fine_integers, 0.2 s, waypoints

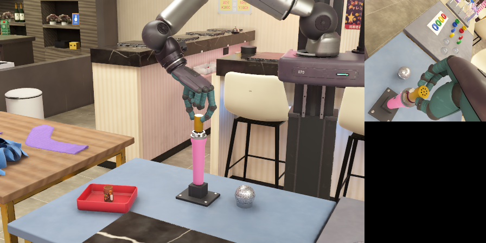R 460 -260 237, 0 0 -100, 7 100 0, 17, tips 15 30 124, 24 62 125, 6 61 125, -10 43 56, -22 41 51. Base. Camera 1532 87 548, -90 -33 -28, -34 94 0
46043,-26040,23706,-1149,-31355,16,1667,1497,3007,12362,2383,6208,12511,603,6140,12468,-1011,4270,5587,-2175,4148,5102,0,0,0

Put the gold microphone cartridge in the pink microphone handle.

46077,-25885,23714,-1155,-31347,16,137,1699,4681,11848,2177,5327,12224,579,5372,12170,-1026,4295,5550,-2105,4065,5179,1,9,0
